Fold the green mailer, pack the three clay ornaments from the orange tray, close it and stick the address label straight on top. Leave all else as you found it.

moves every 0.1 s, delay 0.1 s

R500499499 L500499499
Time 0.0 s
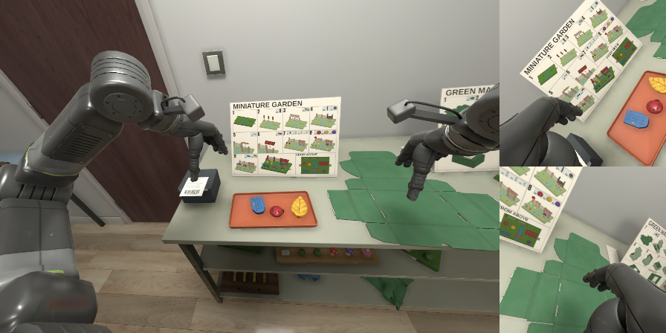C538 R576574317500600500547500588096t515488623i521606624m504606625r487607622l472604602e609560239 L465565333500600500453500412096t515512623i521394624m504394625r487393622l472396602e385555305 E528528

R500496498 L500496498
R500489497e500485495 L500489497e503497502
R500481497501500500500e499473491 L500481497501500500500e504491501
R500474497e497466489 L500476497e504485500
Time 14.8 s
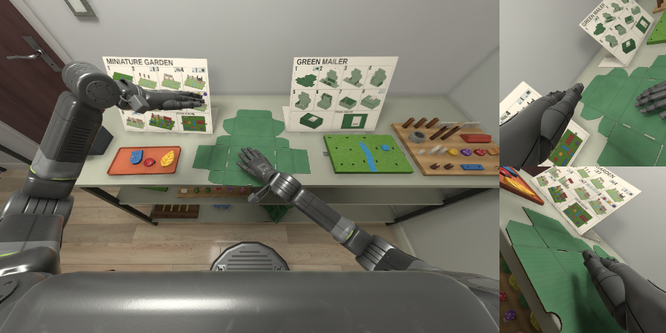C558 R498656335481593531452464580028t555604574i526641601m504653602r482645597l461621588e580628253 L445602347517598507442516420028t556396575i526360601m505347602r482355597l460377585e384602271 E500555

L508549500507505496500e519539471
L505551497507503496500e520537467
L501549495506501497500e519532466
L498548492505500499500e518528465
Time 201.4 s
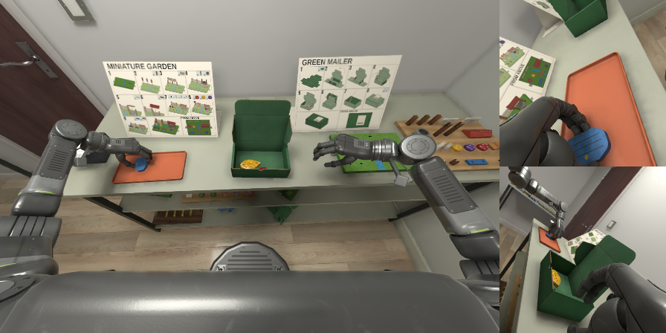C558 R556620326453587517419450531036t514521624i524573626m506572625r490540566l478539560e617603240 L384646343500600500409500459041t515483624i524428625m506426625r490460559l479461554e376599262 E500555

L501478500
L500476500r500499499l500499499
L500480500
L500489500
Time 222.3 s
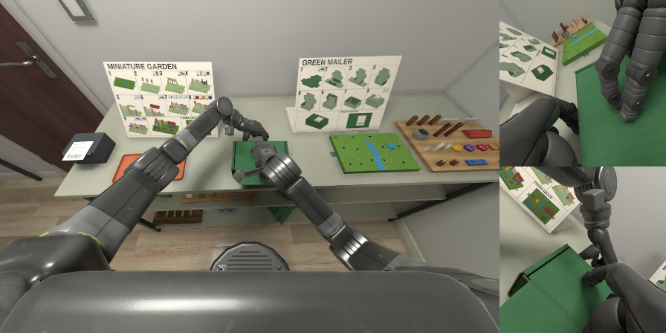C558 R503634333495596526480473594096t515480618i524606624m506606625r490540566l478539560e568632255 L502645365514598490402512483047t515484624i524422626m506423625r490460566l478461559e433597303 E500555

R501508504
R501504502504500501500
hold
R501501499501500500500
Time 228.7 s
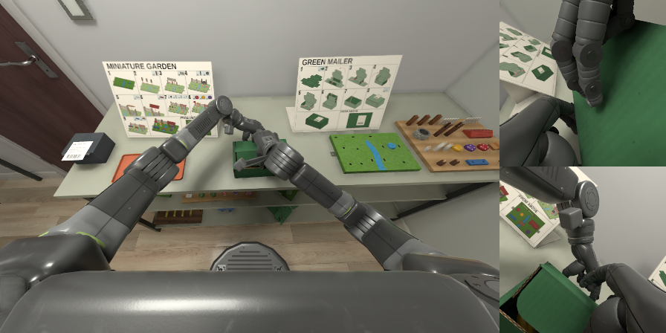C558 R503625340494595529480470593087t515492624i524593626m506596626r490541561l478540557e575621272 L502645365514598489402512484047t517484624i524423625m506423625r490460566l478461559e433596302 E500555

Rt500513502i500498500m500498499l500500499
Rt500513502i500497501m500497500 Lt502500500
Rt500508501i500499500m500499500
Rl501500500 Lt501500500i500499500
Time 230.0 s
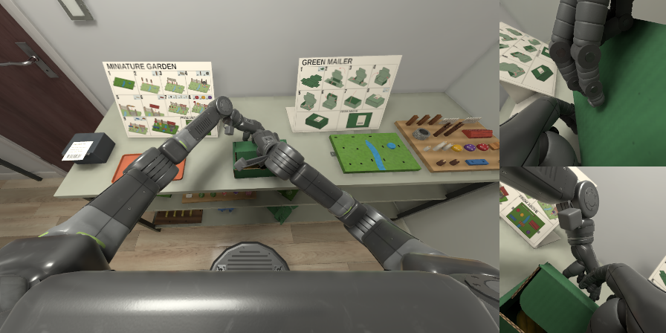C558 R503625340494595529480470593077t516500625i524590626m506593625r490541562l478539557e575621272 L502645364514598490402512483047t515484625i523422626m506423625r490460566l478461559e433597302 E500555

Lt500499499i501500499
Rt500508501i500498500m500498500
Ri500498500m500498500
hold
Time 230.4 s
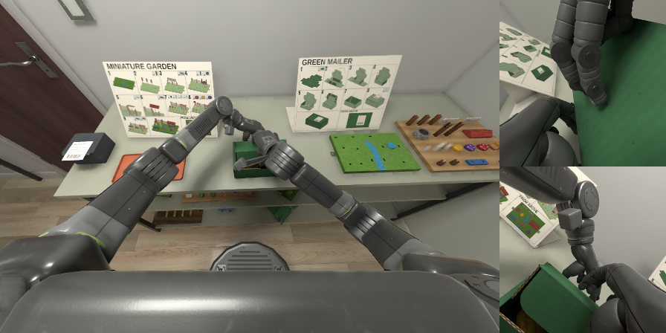C558 R503625340494595529480470593073t516501625i523588626m506590625r490541562l478539557e575621272 L502645364514598490402512483046t515483624i524423625m506423625r490460566l478461559e433597302 E500555

Rt500507500
R501501501498497499500
R503503502494494498500t500507500m500499500 Li501499500
R503505502492494498500t499507500i500498500m500498500l501500499
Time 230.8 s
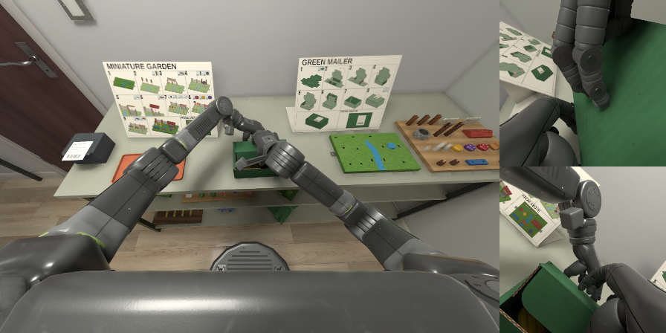C558 R504626340494597525476474594070t517503625i523587626m506590625r490541562l478539557e576620274 L502645364514598490402512483046t515483624i524422625m506423625r490460566l478461559e433597302 E500555

R502508499493497498500t498507500 Lt501501500
R501508498495499498500r500501499e501497503 Lt500501500
Re501498502
Rr500501498l500501499
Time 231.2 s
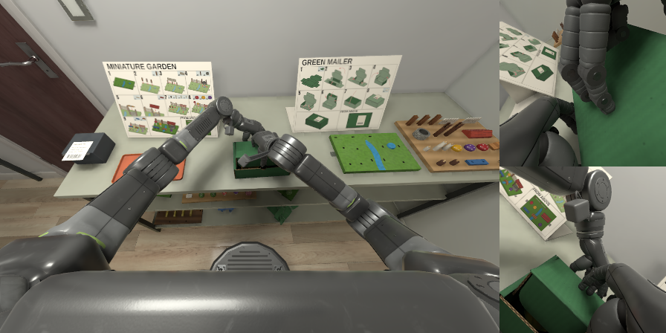C558 R504628340495598519473481594068t516504625i524587626m506588625r490541561l479539556e577619275 L502645365514598490402512483047t515484624i524422625m506423625r490460566l478461559e433597302 E500555

Rt499504500i500498500r500501498l500501498
Rt499502500i500499500m500501500 Li501501500
R501503496t499501500m500502500 Li501501501
R503504492498499499500i500501500r500499501l500500501
R503505490493499498500i500499500r500499502l500499502
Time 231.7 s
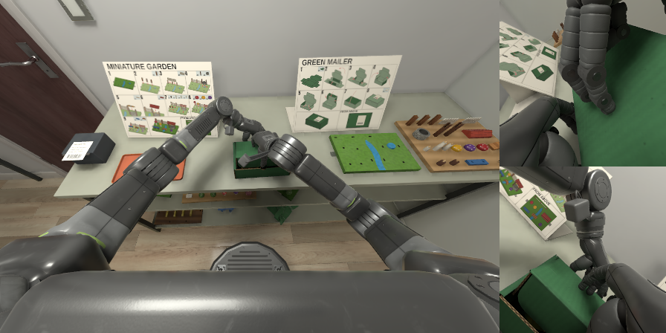C558 R504628339495598518473481594072t516502624i524589625m506590625r490542560l479540554e577619274 L502645365514598490402512483047t515484624i524422626m506423625r490460566l478461559e433597302 E500555

R502506490487500496500t499505500i499496500m500498500 Li500501500
R501507491484500495500t499509500i499494500m500496500r499500500l501500500
R500507491484500495500m500495500r499501498l501501498
R500505493488500496500i500496500m500494500r500500497
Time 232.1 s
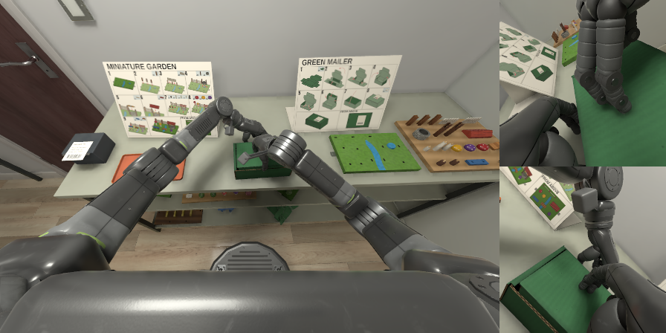C558 R505630335499600501472499596066t515508625i523586625m506591625r490541561l479540555e574618278 L502645364514598490402512483046t515484624i524423626m506423625r490460566l478461559e433597302 E500555

Rt500495500i501504500m500499500r500500502l500499502
Rl500499503
R500503497t500494500r500499503
Ri500503500r500500502l500500502
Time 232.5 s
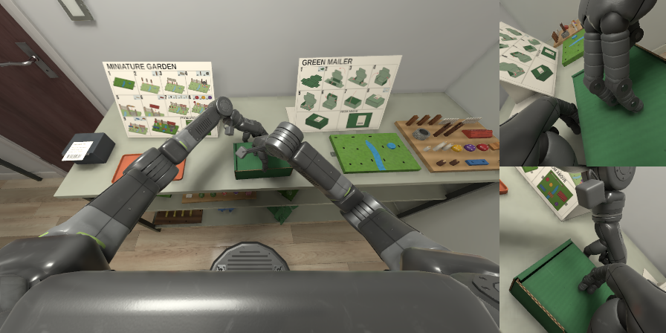C558 R505631334502600495472506596069t515506625i524588625m506591625r490541562l479539557e573617279 L502645364514598490402512483046t515484624i524423626m506423625r490460566l478461559e433597302 E500555

Ri500503500m500498501r500500502
R500499500500500500500r500500502l500500502
Ri500503500m500497501r500500502
Ri500501500
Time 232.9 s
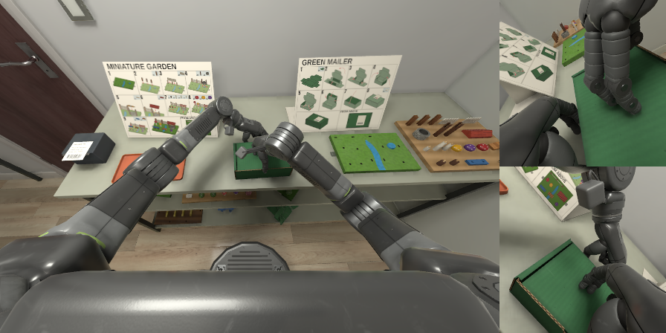C558 R505631334502600495472505596071t515504625i524591625m506590625r490541565l478539559e573617279 L502645364514598490402512483046t515484624i524423626m506423625r490460566l478461559e433597302 E500555

Ri500499500r500500501
R500500498
R500501498
R500503497499500500500m501498501
R500504496 L500499498
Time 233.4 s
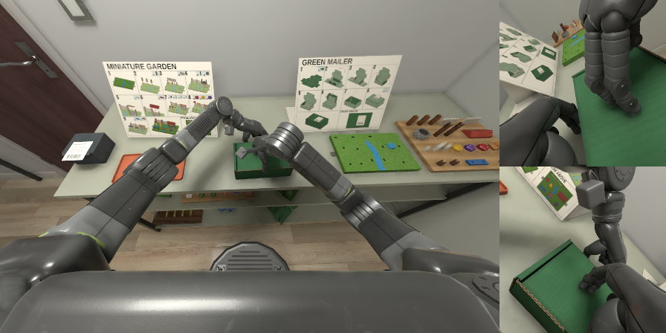C558 R505631334502600495472505596071t515504625i524590625m506590625r490541566l478539559e573617279 L502645364514598490402512483046t515484624i524423626m506423625r490460566l478461559e433597302 E500555

R500504497498500499500
hold
hold
R500491497499499500500t500501500i500498500m500497500 L492494506t500498500i500504499m500502500
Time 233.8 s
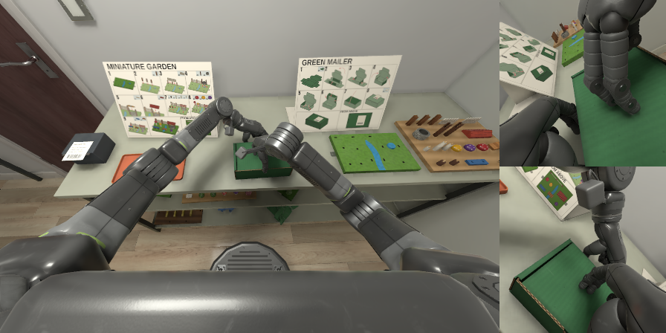C558 R505631334502600495472505596071t515504625i524590625m506590625r490541566l478539559e573617279 L502645364514598490402512483046t515484624i524423626m506423625r490460566l478461559e432597302 E500555

R501479497500498501500t500507500i500492500m500492500 L482488511t500495500i500505499m500504500
R506474499505494503500t500511500i500488500m500488500 L469480507m500504500
R512481498509490505500t500511500i500488500m500488500 L459474499i499502500m500501500r500500499
R515488497511487507500t500510500i500494500m500495500 L454469495t501490498i499505499m500504499r500500497l501500499
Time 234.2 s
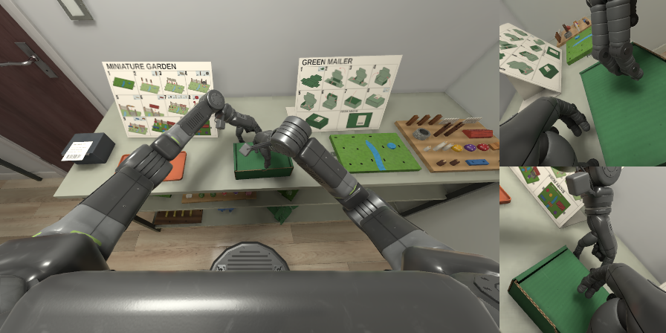C558 R508623333499600501464498593049t515513625i524578625m507578626r490541566l478539559e578615279 L491638367514598490402512483038t515480624i524428625m506426625r490460566l478461559e425594302 E500555

R516492497512487507500t500508500i500495500m500495500 L455470491501499499500t500499500i500500501m500501500r500500499l501500501
R516494498513487507500t500503500i500496500 L461473482503495496500t500494499i500502500m500504499r500500499l500500499
R516495499512487507500t500499500i500499500m500499500 L470479470505492493500t499504501i500498501m500499501r500500501l500500501e446514466
R516495498512487507500t500504499i500497500m500496499r500500499 L479484461506490490500r500500501
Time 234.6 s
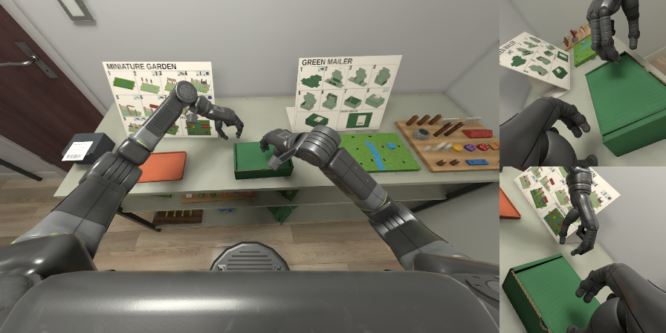C558 R514620333487598518448478583039t515519625i524573625m507574626r490541566l478539559e592615268 L474627360520598496404518478030t515475624i523429625m506429624r490460565l479461559e404597293 E500555

R515495498512488506500t500502500i500499500m500499500r500499500 L486488457507489489500i500498500
R509496499508492504500t500504499i500498499m500497499l501500500 L490490456508488489500
Rt500499500i500501500m500501500r500500501 L492491456508488488500
Rt500499500i500501500 L492492456508488488500
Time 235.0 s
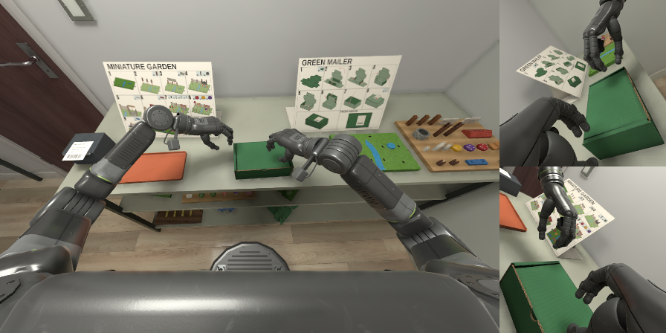C558 R518619334478594527441466573034t515523624i524572625m507571625r490540566l479539559e601612261 L469622343535593512414536465036t515478624i523428625m506427625r490460566l479461560e386604272 E500555

L492493457508488487500
R500500499 L495496460508489487500
L499501462509491487500
L502504467509493487500
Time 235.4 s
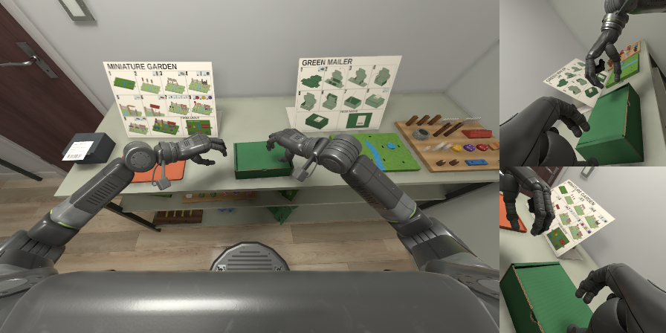C558 R518619334478594527441466573036t515521624i524572625m507573625r490540566l479539559e601612261 L468620327548583529429556458036t515478624i524428625m506427625r490460566l479461560e375604248 E500555

L502506472507494487500
L501504484504496492500
hold
hold
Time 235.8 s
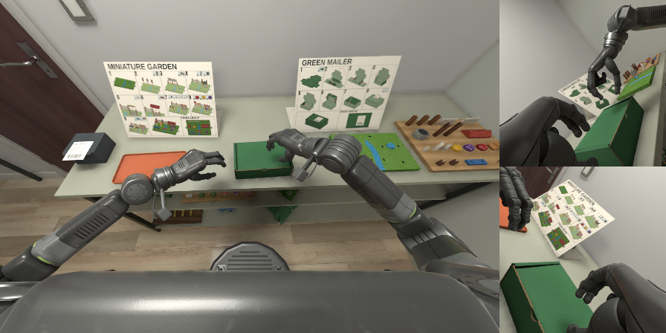C558 R518619334479594527441466573036t515521624i524572625m507573625r490540566l479539559e601612261 L468622320555574538439567458036t515478624i524428625m506427625r490460566l479461560e373604237 E500555

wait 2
L501500500
hold
R501500501
hold
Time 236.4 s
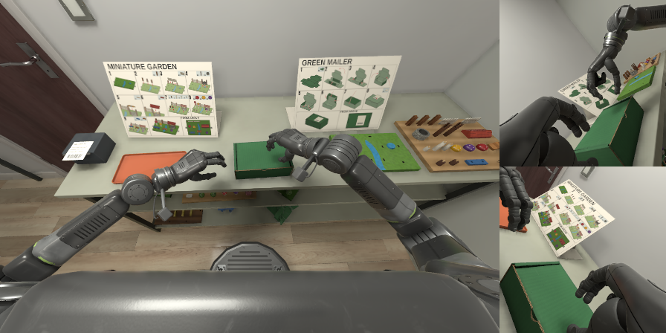C558 R518619334479594527441466573036t515521624i524572625m507573625r490540566l479539559e601612261 L468622320555574538439567458036t515478624i524428625m506427625r490460566l479461560e373604237 E500555

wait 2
R500500500
R499502497499498501500e499503497
R497504492499494502500e498507491
R496505488500491504500e496511484
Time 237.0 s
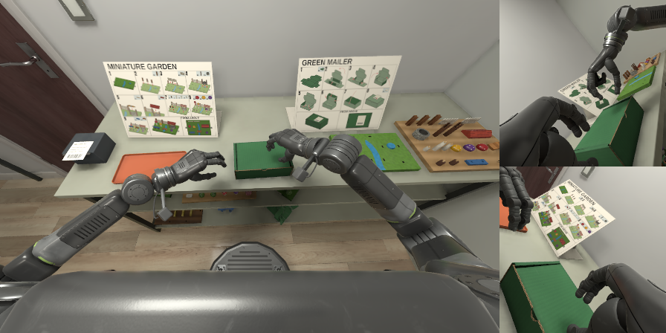C558 R518620333477594525439466572036t515521624i524572625m507573625r490540566l479539559e601613259 L468622320555574538439567458036t515478624i524428625m506427625r490460566l479461560e373604237 E500555

R495505485502489506500e494514477
R496506482503487507500e493516471
R500505482505488509500e492517466
R503503483507490511500e492516462
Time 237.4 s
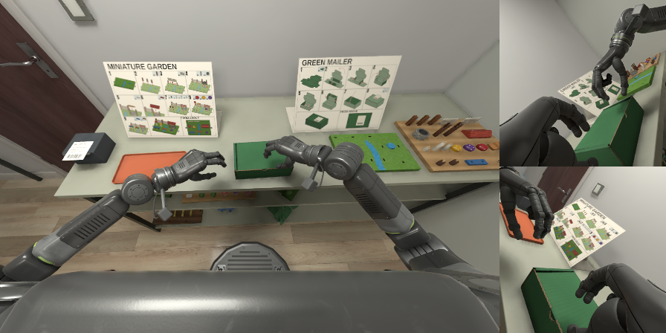C558 R515622326465591524431458559036t515521624i524572625m507573625r490540566l479539559e598620247 L468622320555574538439567458036t515478624i524428625m506427625r490460566l479461560e373604237 E500555

R507501486509493511500e492513461
R511499489510496510500e491510462
R514500492509499508500e492507464
R515500495508501506500e494504470
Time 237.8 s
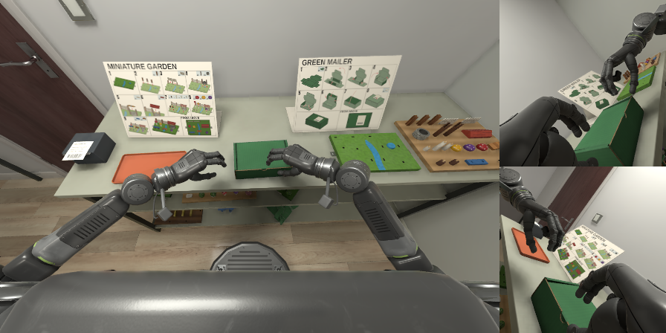C558 R518622321449580531435440547036t515521624i524572625m507573625r490540566l479539559e594624232 L468622320555574538439567458036t515478624i524428625m506427625r490460566l479461560e373604237 E500555

R513500497506502505500e496502477
R508500499504502503500e497501486
R504500500e498501494
hold
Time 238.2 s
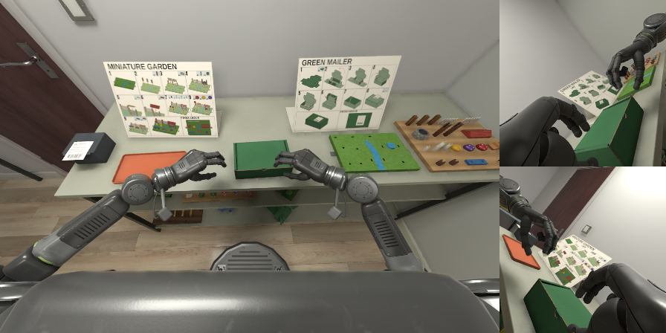C558 R522622320445574539440433543036t515521624i524572625m507573625r490540566l479539559e593625225 L468622320555574538439567458036t515478624i524428625m506427625r490460566l479461560e373604237 E500555

R500500501
hold
hold
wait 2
Le509512492
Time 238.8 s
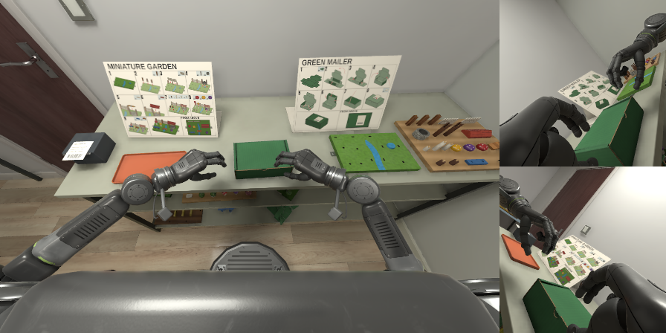C558 R522622319446574539440433543036t515521624i524572625m507573625r490540566l479539559e593625225 L468622320555574538439567458036t515478624i524428625m506427625r490460566l479461560e373604237 E500555

Le520525485
Le526530483
Le529529484
Le531528486
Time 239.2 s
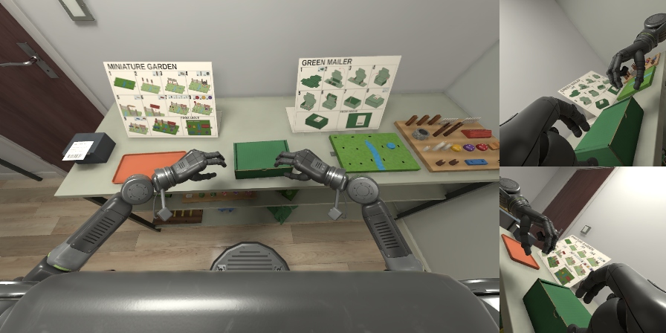C558 R522622320446574539440433543036t515521624i524572625m507573625r490540566l479539559e593625225 L468622320555574538439567458036t515478624i524428625m506427625r490460566l479461560e383615231 E500555

Le534527488
Le536526489
Le538524491
R500500501 Le530517494
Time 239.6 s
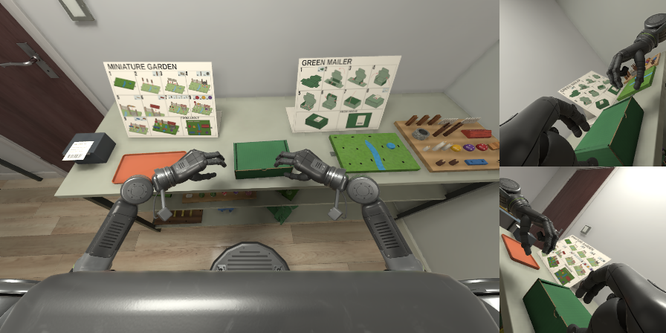C558 R522622320446574539440433543036t515521624i524572625m507573625r490540566l479539559e593625225 L468622320555574538439567458036t515478624i524428625m506427625r490460566l479461560e398626226 E500555

hold
hold
hold
B499504500
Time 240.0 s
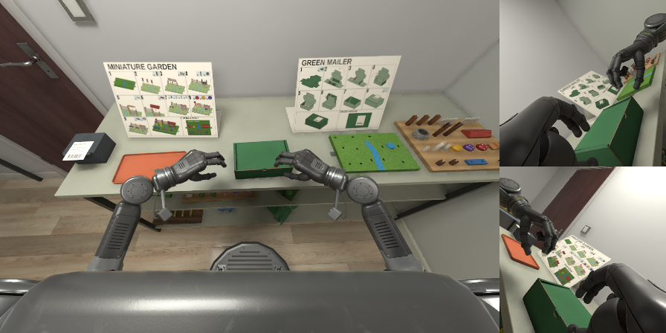C558 R522622320446574539440433543036t515521624i524572625m507573625r490540566l479539559e593625225 L468622320555574538439567458036t515478624i524428625m506427625r490460566l479461560e401628226 E500555

B495513501
B491526503
B487538504
B483547505
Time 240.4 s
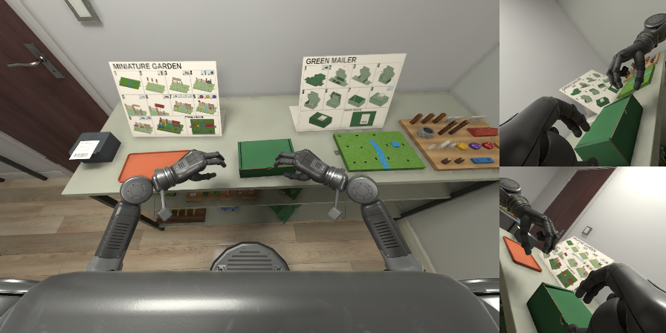C558 R521622319445574539440433543036t515521624i524572625m507573625r490540566l479539559e590625225 L467622320555575538438567458036t515478624i524428625m506427625r490460566l479461560e399628225 E500555

B480554506
B479559506
B479560506
B480558506
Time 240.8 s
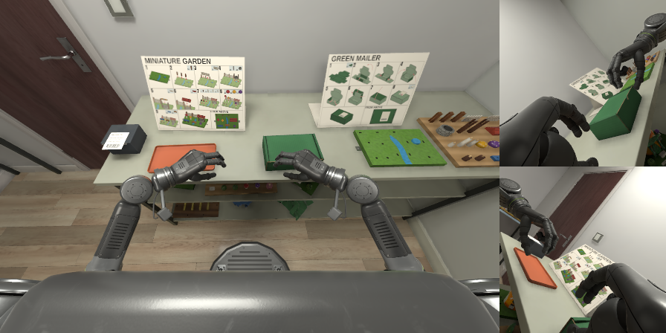C558 R522622320446574539440433543036t515521624i524572625m507573625r490540566l479539559e593625225 L468622320555574538439567458036t515478624i524428625m506427625r490460566l479461560e401628226 E500555

B481554506
B483548505
B485541504
B489532503
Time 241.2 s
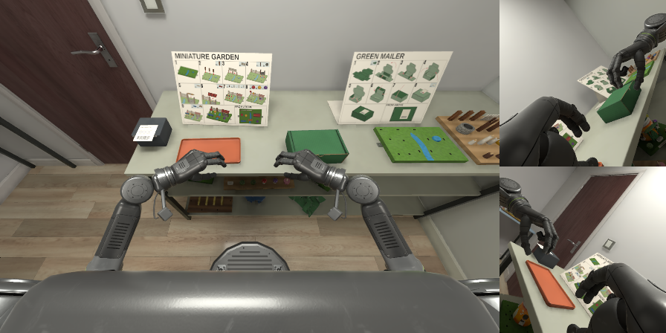C558 R523622320446574539439433543036t515521624i524572625m507573625r490540566l479539559e594625225 L469622320555574538439567458036t515478624i524428625m506427625r490460566l479461560e402628226 E500555

B493519502
hold
hold
hold
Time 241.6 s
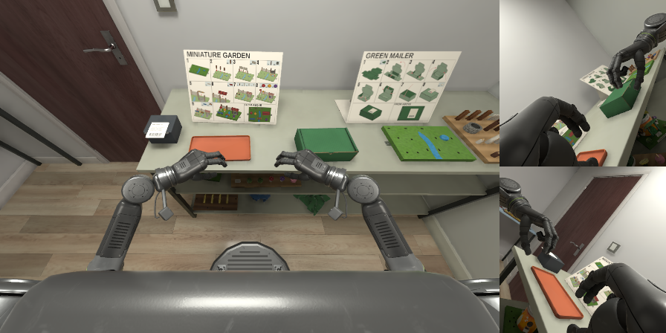C558 R523622320446574539440433543036t515521624i524572625m507573625r490540566l479539559e594625225 L469622320555574538439567458036t515478624i524428625m506427625r490460566l479461560e402628227 E500555

hold
hold
hold
hold
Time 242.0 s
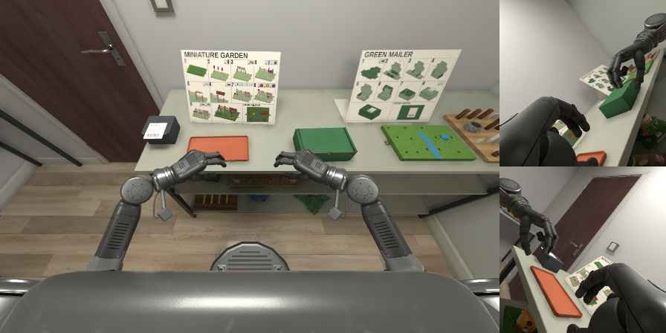C558 R522622320446574539440433543036t515521624i524572625m507573625r490540566l479539559e593625225 L468622320555574538439567458036t515478624i524428625m506427625r490460566l479461560e401628226 E500555

hold
hold
E510495
E535484
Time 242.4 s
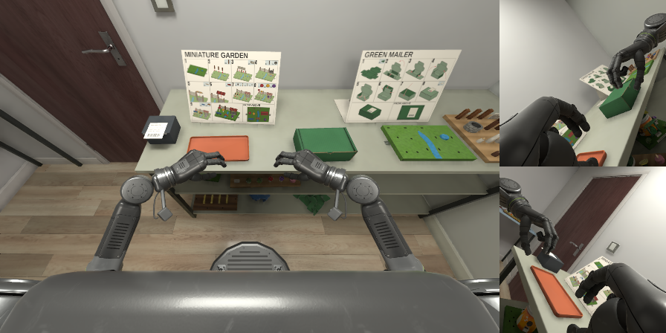C558 R523622319446574539440433544036t515521624i524572625m507573625r490540566l479539559e592625224 L469622320556574537438567459036t515478624i524428625m506427625r490460566l479461560e401628227 E500555

E569469
E599456
E613449
E610451
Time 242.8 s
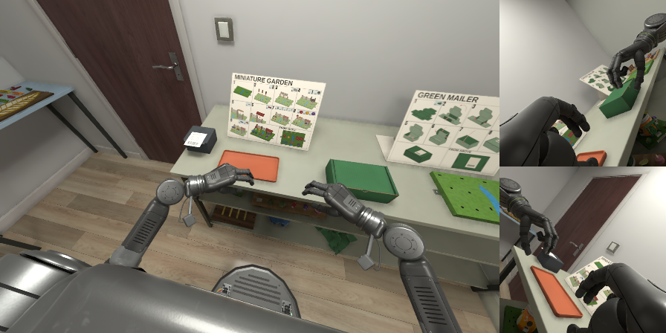C548 R553625302463574556459433562036t515521624i524572625m507573625r490540566l479539559e585629189 L502625322565574516428567482036t515478624i524428625m506427625r490460566l479461560e406632258 E521546

E586461
hold
hold
hold
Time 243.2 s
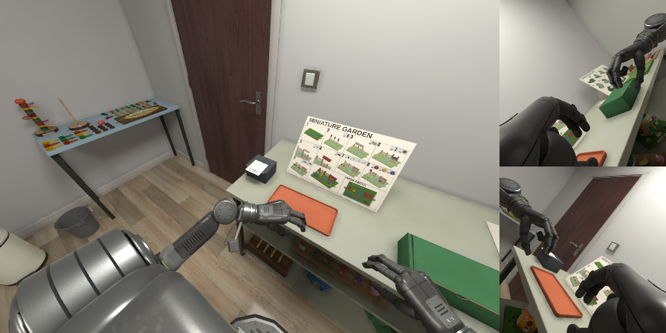C540 R572629282481574564478433571036t515521624i524572625m507573625r490540566l479539559e570632164 L529628315567574496426567504036t515478624i524428625m506427625r490460566l479461560e419635281 E537538

hold
hold
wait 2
L490500513501494499500t500496500i500504500m500504500
L479500525501488497500t500495500i500505500m500505500
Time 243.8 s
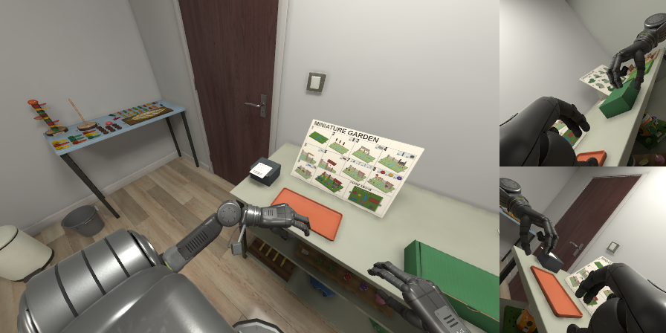C540 R572629281481574564479433571036t515521624i524572625m507573625r490540566l479539559e569632163 L529628315567574496426567504036t515478624i524428625m506428625r490460566l479461560e418635281 E538538

L473500532501484496500t500499500i500502500m500502500
L471499535502483496500t501494499i500502500m500503499r500500499l500500499
L470500536502482496500t500499500m500501500r500500501l500501500e493499477
L470500536502482496500t500496499i500502499m500503499r500500499e497501477
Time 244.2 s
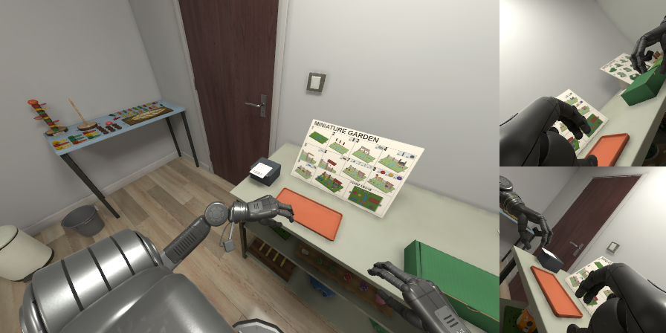C540 R572629281481574564479433571036t515521624i524572625m507573625r490540566l479539559e570632163 L518628329570570514431571489026t515473624i524432625m506432625r490460565l479461559e413633272 E538538

L471500536502482496500t501492498i500505499m500505499r500500497l501500498
L471500537502482496500t500501500i500500501m500499500r500500501l501500500
L471500536502482496500t500504501i500499501m500498501r500500501l500500501
L471500536502481496500r500500502
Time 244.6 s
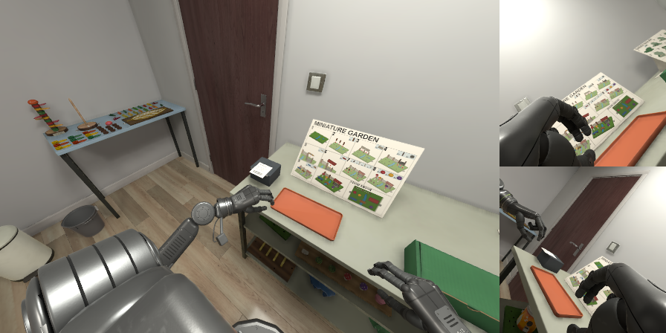C540 R572629281481574564479433571036t515521624i524572625m507573625r490540566l479539559e570632163 L505628346568565534440576474021t515470623i524434625m506434625r490460565l479461559e413634265 E538538

L472500536502481496500i500499500
L472500536502482496500
L472500538502482496500e516508497
L476501538502483496500e520509501
